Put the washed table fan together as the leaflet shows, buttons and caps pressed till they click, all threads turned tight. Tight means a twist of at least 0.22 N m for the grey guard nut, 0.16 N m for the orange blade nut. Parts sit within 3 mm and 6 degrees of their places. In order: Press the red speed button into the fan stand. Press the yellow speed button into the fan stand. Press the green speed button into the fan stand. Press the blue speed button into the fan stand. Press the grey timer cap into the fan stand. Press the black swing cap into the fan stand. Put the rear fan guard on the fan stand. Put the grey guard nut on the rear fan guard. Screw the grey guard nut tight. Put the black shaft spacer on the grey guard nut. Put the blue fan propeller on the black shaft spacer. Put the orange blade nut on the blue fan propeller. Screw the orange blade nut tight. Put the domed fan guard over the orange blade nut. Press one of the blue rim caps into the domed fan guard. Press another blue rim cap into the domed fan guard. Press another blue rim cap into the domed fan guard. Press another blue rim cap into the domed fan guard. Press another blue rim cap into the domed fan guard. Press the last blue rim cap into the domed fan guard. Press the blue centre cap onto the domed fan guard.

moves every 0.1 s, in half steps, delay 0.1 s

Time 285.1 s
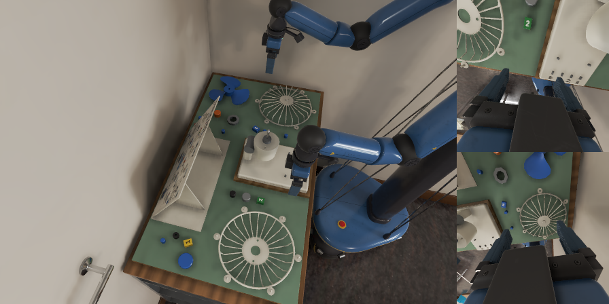C556 R548684478500600500526500597094e624651473 L558712360500600500526500597094e635674364

hold
R491490507500498500500
R476474518500494500500
R455456532500488500500
R438442546500480500500
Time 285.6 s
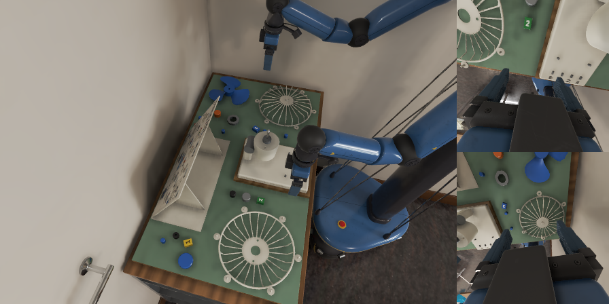C556 R544680481500600500523500597094e621648474 L558712360500600500526500597094e635674364

R431432551500476500500
R431432551500476500500
R444442542500482502500
R461458530500490502500 L502498500
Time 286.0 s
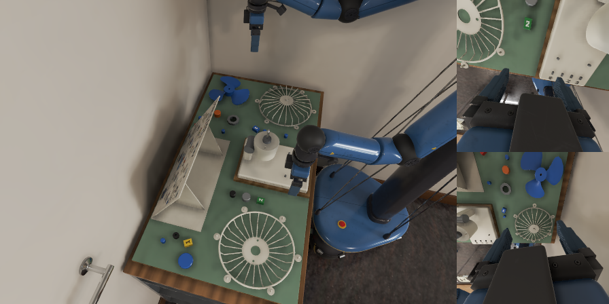C556 R528665493500600500505500600094e606623481 L558712360500600500526500597094e635674364

R477476516500494502500
hold
R500498500
hold
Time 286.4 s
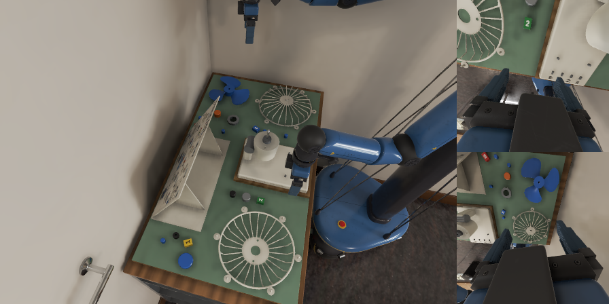C556 R525662495500600500502500600094e603616483 L558712360500600500526500597094e635674364

R500500500
B501503500
B504510500
B507521499
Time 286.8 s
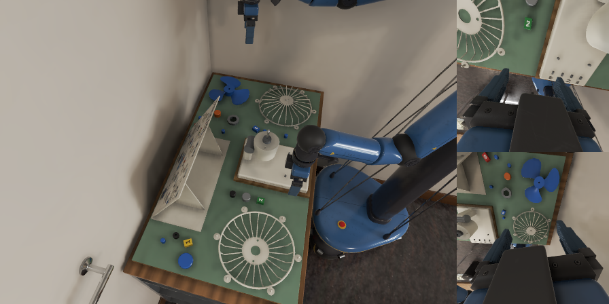C556 R525662494499600500502500600094e603617482 L558711359500600500526500597094e635674364

B511531499
R493500489502500498500 B514540499
B517547499
B518553498
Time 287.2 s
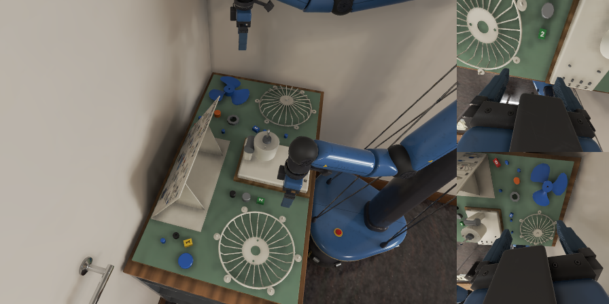C556 R516662482500600500503500600094e596616471 L549711347500600500526500596094e627674353

B520558497
B521561497
B522562498
B521561498
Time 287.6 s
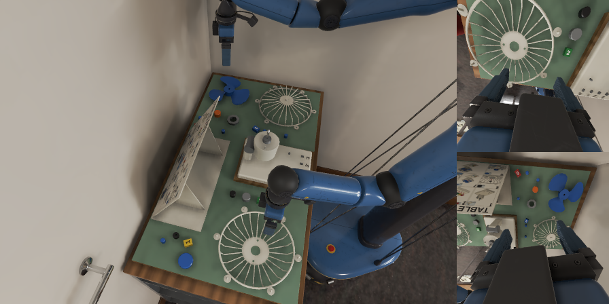C556 R501662460500600500503500600094e581616450 L533711325500600500527500596094e612674331

B521558498
B519555498
B517550498
B515542499
